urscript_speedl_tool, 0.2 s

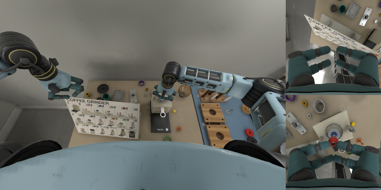R 119 562 289, 0 100 0, 92 0 -39, 11, tips 19 -14 109, 19 14 109, -19 6 108, -19 -6 108. L -298 397 215, 0 100 0, 94 0 34, 11, tips 19 14 109, 19 -13 109, -19 -13 109, -19 13 109. Base. Head 0 62. Camera 1524, 0 88 47, 100 0 0

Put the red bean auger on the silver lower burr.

speedl(in_tool([-0.004, 0.003, 0.015, 0.02, -0.01, -0.02]), a=5) # right
rq_move(255) # right
set_thumb([0.000, 0.000, 0.000]) # right
set_index([0.000, 0.000, 0.000]) # right
set_middle([0.000, 0.000, 0.000]) # right
set_ring([0.000, 0.000, 0.000]) # right
speedl(in_tool([0.000, 0.000, 0.000, 0.00, 0.00, 0.00]), a=5) # left
rq_move(230) # left
set_thumb([0.000, 0.000, 0.000]) # left
set_index([0.000, 0.000, 0.000]) # left
set_middle([0.000, 0.000, 0.000]) # left
set_ring([0.000, 0.000, 0.000]) # left
set_base([0.000, 0.000, 0.00])
set_head([0.00, 0.00])
